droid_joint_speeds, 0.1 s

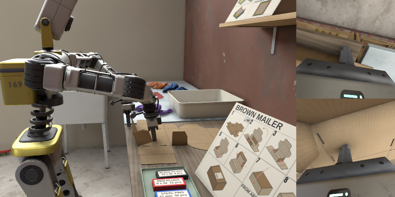R joints 80 7 -107 75 77 -63 82, 481 27 16, 16 9 -98, 13 99 11, 0. L joints 87 62 -118 110 81 -53 43, 385 255 16, 6 -16 -99, 13 98 -15, 0. Torso joints 475. Base. Camera 227 -1051 484, 20 95 -23, 98 -20 0

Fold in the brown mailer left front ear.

[0.00, 0.00, 0.00, 0.01, -0.01, 0.00, 0.01, 1.00, -0.08, -0.25, 0.32, -0.69, 0.73, 0.01, -0.71, 1.00, 0.000, 0.000, 0.000, 0.00]
